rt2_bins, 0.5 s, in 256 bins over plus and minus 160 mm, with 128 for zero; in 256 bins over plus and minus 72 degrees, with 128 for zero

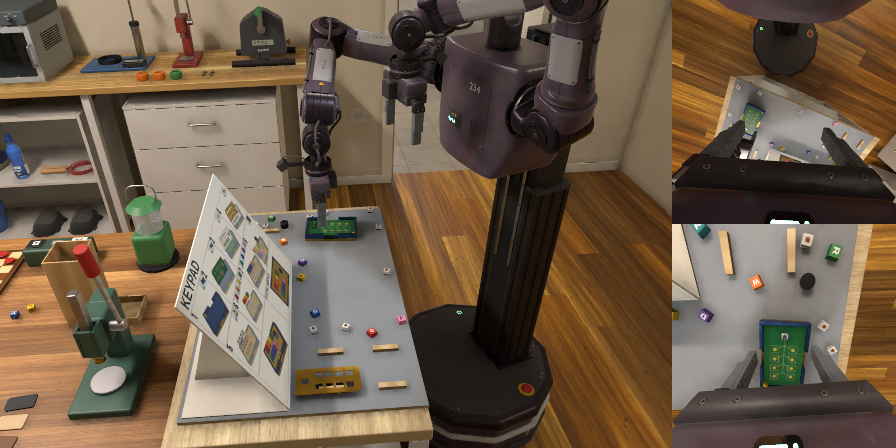R 458 -128 72, 0 1 -100, -25 -97 -1, 77. L 306 16 335, 0 0 -100, 0 100 0, 110. Base. Camera 828 955 800, -30 -78 -56, -93 37 -3

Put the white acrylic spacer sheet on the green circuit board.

0 221 89 142 128 128 198 77 128 128 128 128 128 128 0 128 128 128
